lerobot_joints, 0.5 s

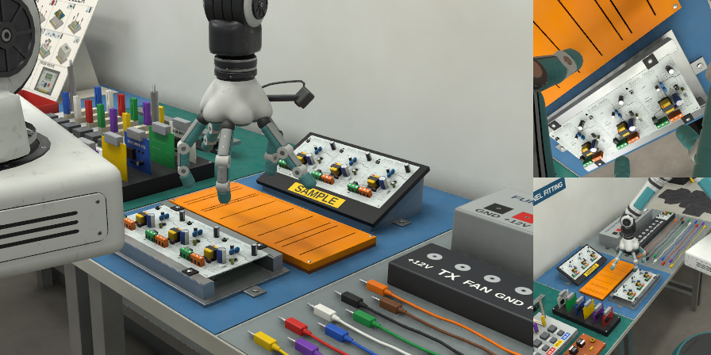R joints -31 31 114 0 35 -160, 472 251 108, 0 0 -100, -98 -19 0, 119, tips 0 -68 146, 113 -37 129, 39 55 147, -40 55 147, -113 -36 129. Torso joints 736. Base. Camera -56 -691 488, 50 80 -33, 85 -52 1
{"j1.pos": -31.2, "j2.pos": 31.1, "j3.pos": 113.7, "j4.pos": 0.2, "j5.pos": 35.1, "j6.pos": -160.1, "grip.pos": 75, "thumb_x.pos": 0.0, "thumb_y.pos": -67.5, "thumb_z.pos": 146.4, "index_x.pos": 112.8, "index_y.pos": -36.6, "index_z.pos": 129.3, "middle_x.pos": 39.4, "middle_y.pos": 54.5, "middle_z.pos": 146.8, "ring_x.pos": -39.8, "ring_y.pos": 54.8, "ring_z.pos": 146.8, "little_x.pos": -112.9, "little_y.pos": -36.1, "little_z.pos": 129.2, "t1.pos": 735.6, "forward.pos": 0.0, "left.pos": 0.0, "turn_left.pos": 0.0}

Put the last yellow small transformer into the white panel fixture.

{"done": true}
